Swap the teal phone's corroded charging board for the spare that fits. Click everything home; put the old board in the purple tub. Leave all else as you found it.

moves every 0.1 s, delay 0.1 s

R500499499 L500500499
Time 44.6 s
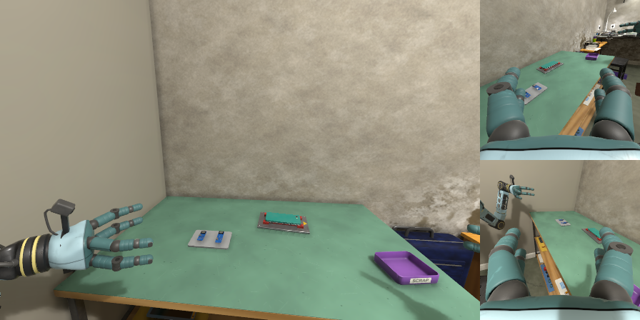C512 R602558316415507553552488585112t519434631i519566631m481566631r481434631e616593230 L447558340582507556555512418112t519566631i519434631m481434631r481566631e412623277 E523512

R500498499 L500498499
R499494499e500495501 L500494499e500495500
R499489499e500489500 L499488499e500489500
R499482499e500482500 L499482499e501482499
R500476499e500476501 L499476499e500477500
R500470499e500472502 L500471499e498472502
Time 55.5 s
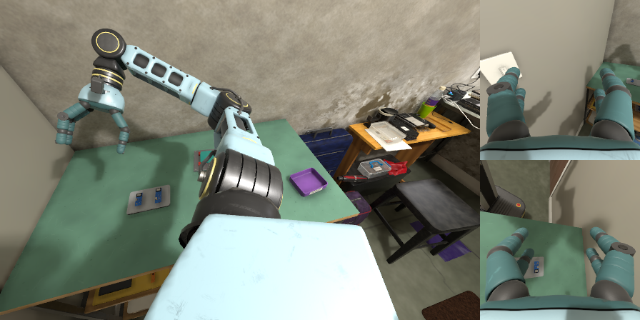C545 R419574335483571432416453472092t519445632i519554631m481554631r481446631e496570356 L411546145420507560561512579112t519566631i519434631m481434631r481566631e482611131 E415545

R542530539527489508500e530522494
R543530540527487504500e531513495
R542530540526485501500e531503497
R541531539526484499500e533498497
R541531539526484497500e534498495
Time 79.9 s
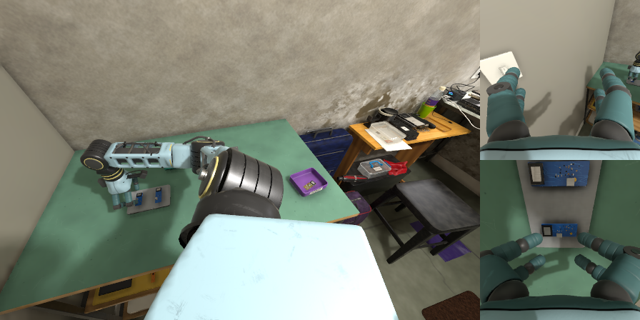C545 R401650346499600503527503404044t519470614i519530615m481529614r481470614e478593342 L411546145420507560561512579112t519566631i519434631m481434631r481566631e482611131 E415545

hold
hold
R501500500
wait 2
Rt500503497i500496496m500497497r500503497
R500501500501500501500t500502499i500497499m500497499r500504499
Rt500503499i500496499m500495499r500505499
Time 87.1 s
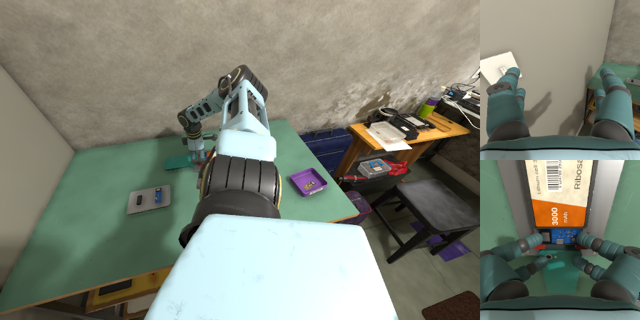C545 R454650401501600504516503401048t519467616i519532615m481527613r481473613e502552357 L411546145420507560561512579112t519566631i519434631m481434631r481566631e482611131 E415545

R500484499t500471515i500529516m500531518r500469518
R500476499t500473510i500526511m500529513r500471513
R495470498i500519503m500523504r500477504
R480469496499500498500t500493500m500513500r500487500
R461475492498499496500
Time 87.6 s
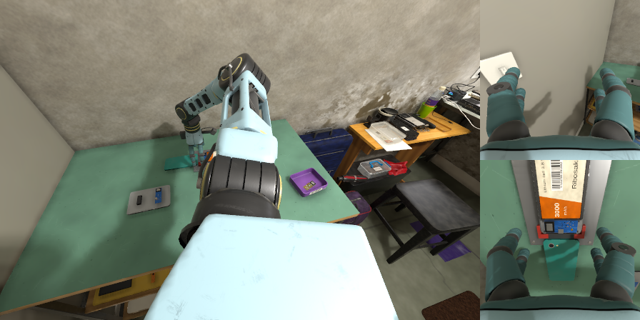C545 R452640401501600504516503401112t519435631i519564631m481564632r481436632e502546357 L411546145420507560561512579112t519566631i519434631m481434631r481566631e482611131 E415545

R448487491498499495500
R448500492499500495500
R462512493499501496500
R478518494
R491514496
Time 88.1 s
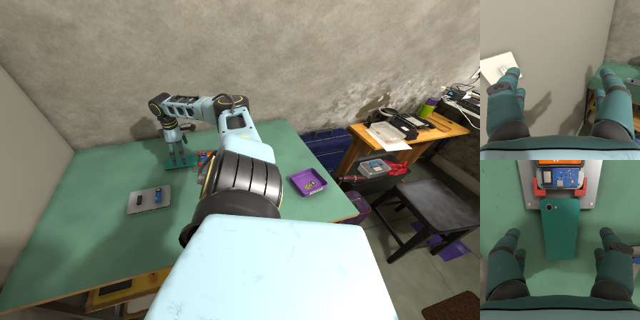C545 R434640398507600501516499401112t519434631i519566631m481566631r481434631e493571355 L411546145420507560561512579112t519566631i519434631m481434631r481566631e482611131 E415545

hold
R501502499
hold
hold
hold
hold
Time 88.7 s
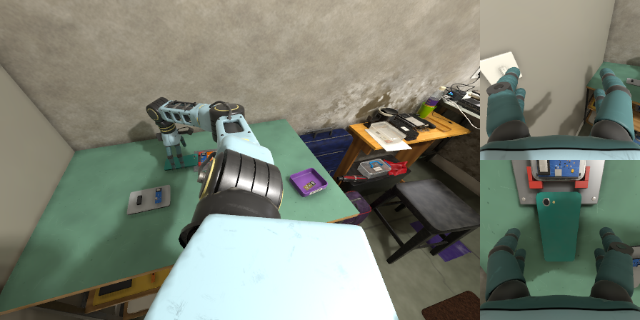C545 R433642398507600501516500401112t519434631i519566631m481566631r481434631e492573355 L411546145420507560561512579112t519566631i519434631m481434631r481566631e482611131 E415545

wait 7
R500501499t500501500i500499500m500499500r500501500
R500510500t500513500i500488500m500488500r500512500
R500519500i500488500
R500525500t500510500i500489500m500489500r500511500
R500524500500500500500t500502501i500495501m500495501r500505501
R500517499t500501500i500498500m500497500r500503500
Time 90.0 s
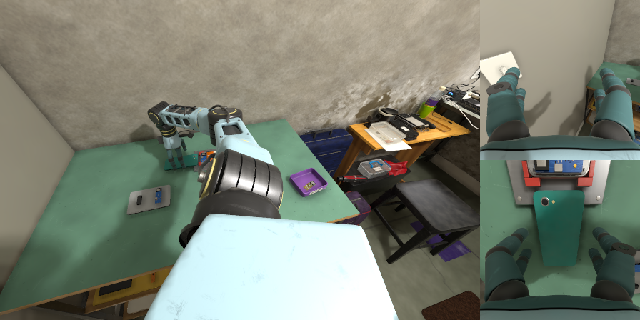C545 R433649398508600501516500401090t519447631i519554631m481554631r481446631e489577353 L411546145420507560561512579112t519566631i519434631m481434631r481566631e482611131 E415545

Rt500503500i500496500m500496500r500504500
Rt500505500i500494501m500494501r500506501
Rt500499500i500501500m500501500r500499500
Rt500498499i500502499m500502499r500498499
Rm500503499r500497499
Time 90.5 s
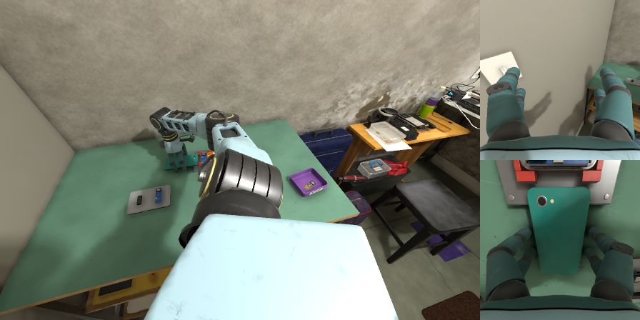C545 R433652398508600501516500401085t519449632i519550632m481550632r481450632e489578353 L411546145420507560561512579112t519566631i519434631m481434631r481566631e482611131 E415545

Rt500511499i500491499m500490499r500510499
Rt500513500i500489500m500489500r500511500
Rt500507500i500494500m500495500r500505500
Rt500513500i500480499m500481499r500519499
Rt500530494i500455488m500455488r500544488
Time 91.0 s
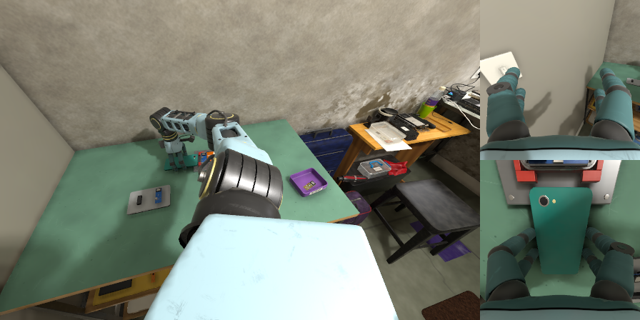C545 R433652398508600501516500401071t519458631i519544631m481544631r481456631e489578353 L411546145420507560561512579112t519566631i519434631m481434631r481566631e482611131 E415545

Rt500545484i500436469m500437469r500563469
R501493500
R501483500t500538488i500442475m500443475r500555476
R510474502500500501500t500531493i500450483m500451483r500547484
R525471504t500526495i500458489m500458489r500539489
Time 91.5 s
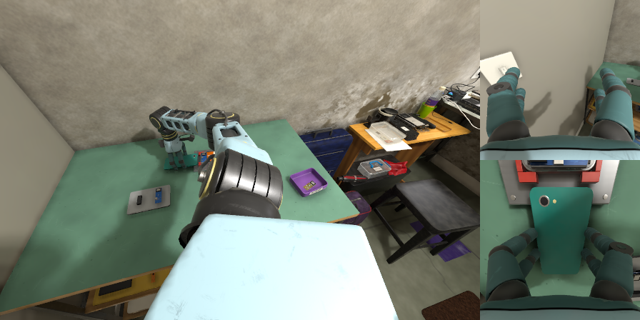C545 R433649398508600501516500401065t519461630i519542631m481542631r481460631e491576354 L411546145420507560561512579112t519566631i519434631m481434631r481566631e482611131 E415545

R542475506499500502500t500522497i500463492m500463492r500534492
R551484505499499503500t500520497i500466493m500466493r500531493
R557492506499499503500i500467493m500468493r500530494
R560496507499500503500i500466493m500467493r500531494
R563497510499502503500t500521497i500465493m500466493r500532493
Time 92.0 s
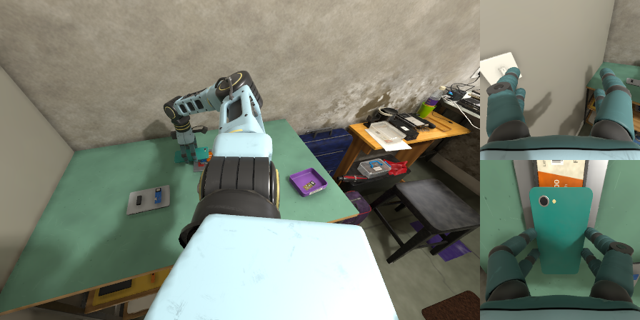C545 R451642400504600501518500402066t519460630i519543631m481542631r481459631e499546357 L411546145420507560561512579112t519566631i519434631m481434631r481566631e482611131 E415545

R563498511500502503500
R553502509500501503500
R537508506
R521509502
R509507501
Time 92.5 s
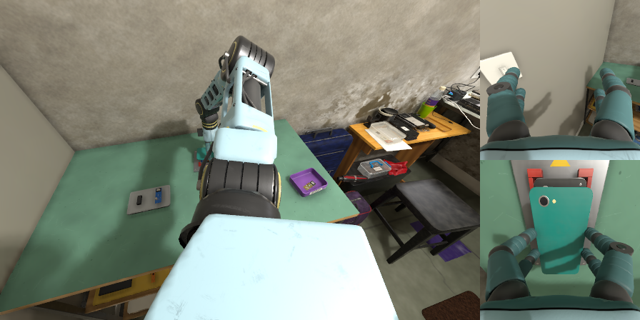C545 R472643404500600500516500401066t519460630i519543631m481542631r481459631e504539355 L411546145420507560561512579112t519566631i519434631m481434631r481566631e481611131 E415545

hold
R501500499
hold
hold
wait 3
R500502500497500501500
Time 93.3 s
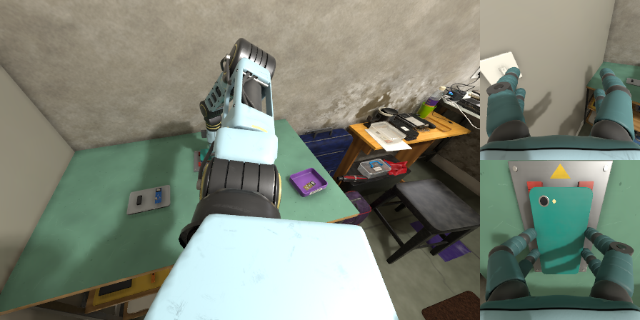C545 R474645404500600500517500401066t519460630i519543631m481542631r481459631e504539356 L411546145420507560561512579112t519566631i519434631m481434631r481566631e482611131 E415545

R500504501495499502500
R500506501495499502500
R500506500
R499504498
R498502495501500500500
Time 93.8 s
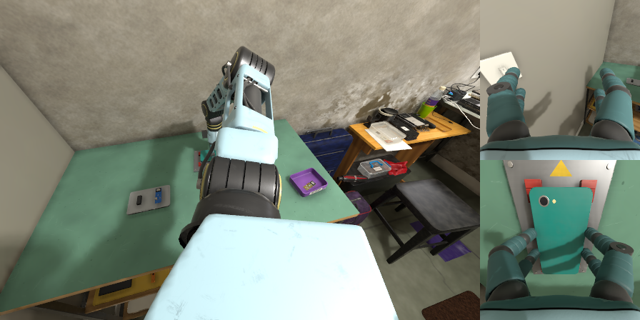C545 R473647404498600495517495402066t519460630i519543631m481542631r481459631e504543356 L411546145420507560561512579112t519566631i519434631m481434631r481566631e482611131 E415545

R498501495503500499500
R499501496505500499500
R500503497504500499500t500523497i500464492m500464492r500534493
R501503498503500499500
R501505499
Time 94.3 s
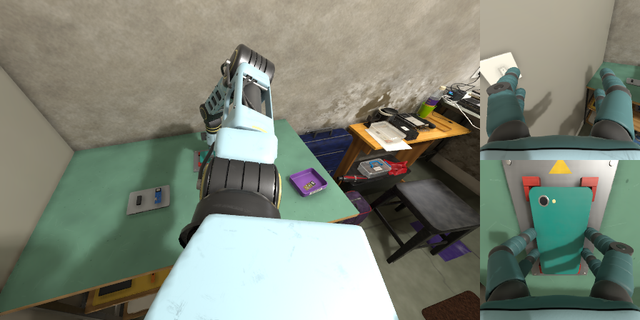C545 R473648404500600500518500402066t519460631i519542631m481542631r481459631e504542356 L411546145420507560561512579112t519566631i519434631m481434631r481566631e482611131 E415545

R501508500
R501511500
R501514500
hold
hold
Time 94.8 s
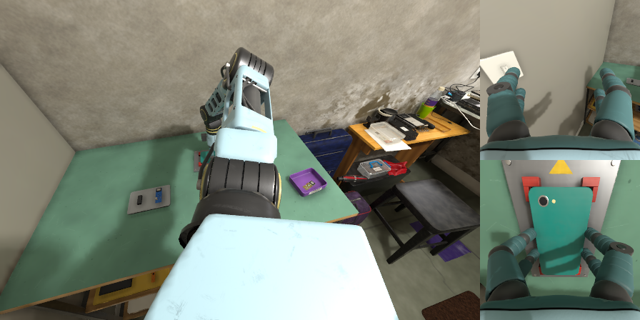C545 R473649405500600501517501402066t519460631i519542631m481542631r481459631e503544358 L411547145420507560561512579112t519566631i519434631m481434631r481566631e481611133 E415545

hold
Rt500522497i500465493m500466493
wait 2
R501506499t500511499i500482498m500482498r500517498
R501501499t500501500i500500499m500499500r500499500
R501500500t500498500i500502500m500502500r500498500
R500499500t500497500i500504500m500504500r500497500
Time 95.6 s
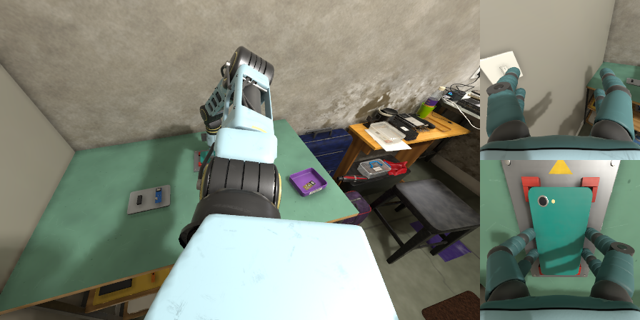C545 R473649404500600500518500402070t519458630i519544630m481543631r481457631e504543357 L411546145420507560561512579112t519566631i519434631m481434631r481566631e482611131 E415545

R501498499t500490500i500510500m500510500r500491500
R501496499t500481500i500520500m500521499r500482500
R501495499t500485500i500515500m500515500r500485500
R501492500t500492500i500508500m500508500
R501485500
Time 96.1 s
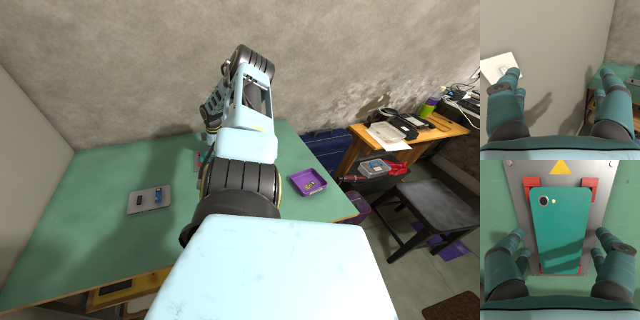C545 R473647404500600500518500402105t519440631i519561631m481561631r481441631e504541356 L411546145420507560561512579112t519566631i519434631m481434631r481566631e482611131 E415545

R501475498501500500500i500499500
R502462493503500501500
R503452487506500502500
R506448477510500503500
R508449469513500503500
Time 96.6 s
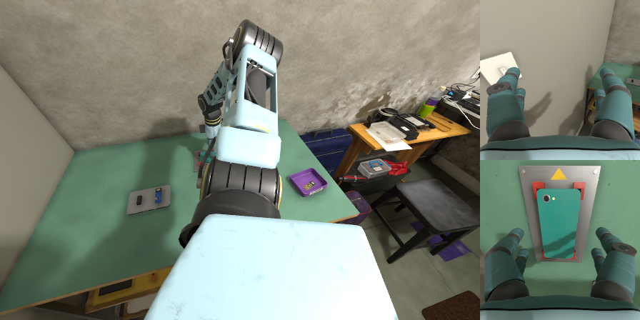C545 R474632401498600507518507402104t519439631i519560631m481561631r481440631e507526350 L411546145420507560560512579112t519566631i519434631m481434631r481566631e482611131 E415545

R509452464514500503500
R509456464514500503500e512448455
R508464470511500503500
R506474477508500503500
R504485487
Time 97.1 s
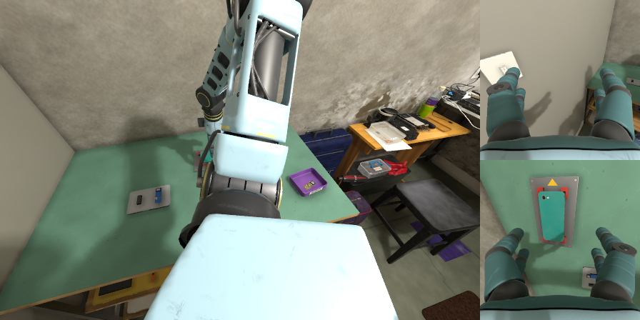C545 R477614389494596526517526405104t519439631i519560631m481561631r481440631e511505334 L411546145420507560560512579112t519566631i519434631m481434631r481566631e482611131 E415545

hold
R500499499500500500500
hold
hold
hold
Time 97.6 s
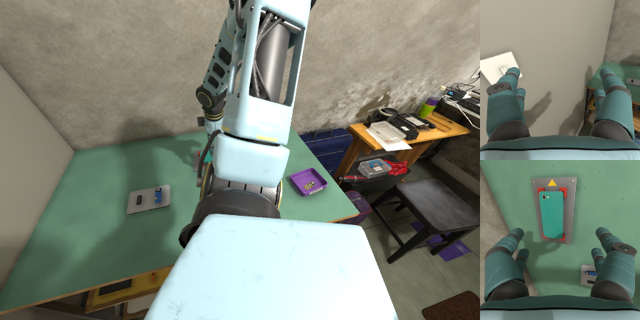C545 R477613387494596527517528405104t519439631i519560631m481561631r481440631e511503332 L411546145420507560561512579112t519566631i519434631m481434631r481566631e482611131 E415545

hold
hold
hold
hold
hold
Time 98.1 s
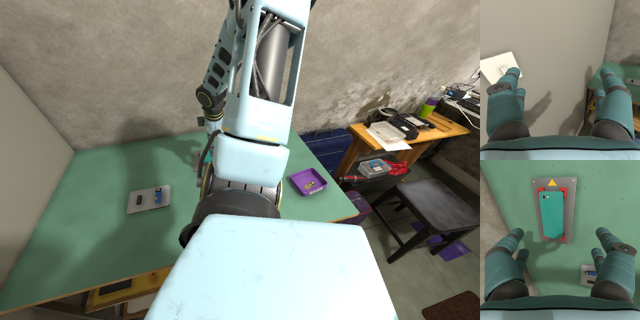C545 R477613387494596527517528405104t519439631i519560631m481561631r481440631e511503332 L411546145420507560561512579112t519566631i519434631m481434631r481566631e482611131 E415545

hold
hold
hold
hold
hold
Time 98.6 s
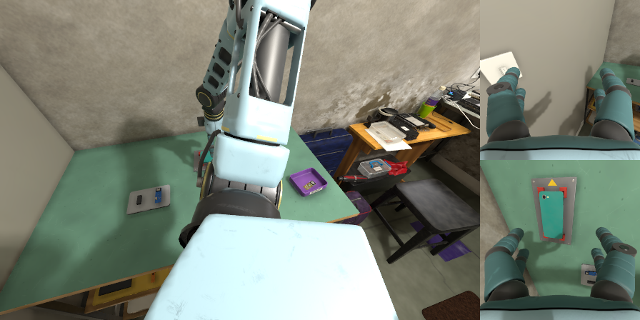C545 R477613387494596527517528405104t519439631i519560631m481561631r481440631e511503332 L411546145420507560561512579112t519566631i519434631m481434631r481566631e482611131 E415545

done
